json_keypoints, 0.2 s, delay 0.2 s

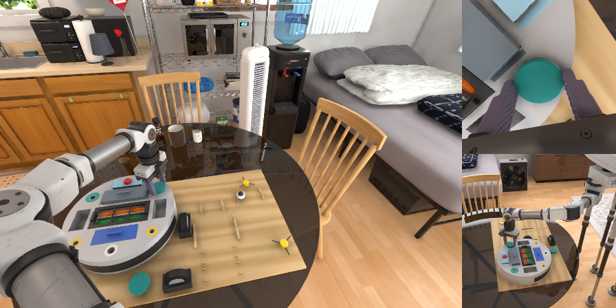R 845 10 97, 1 -1 -100, 76 -65 1, 52. Base. Camera 249 -32 657, 73 -30 -61, -37 -93 0
{"arm": {"points": [844.4, 10.3, 217.1, 817.8, 33.1, 96.7, 872.7, -13.9, 97.4]}, "base": [0.0, 0.0, 0.000]}

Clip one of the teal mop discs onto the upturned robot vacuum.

{"arm": {"points": [844.3, 10.3, 193.1, 821.4, 29.8, 72.8, 868.7, -10.8, 73.4]}}
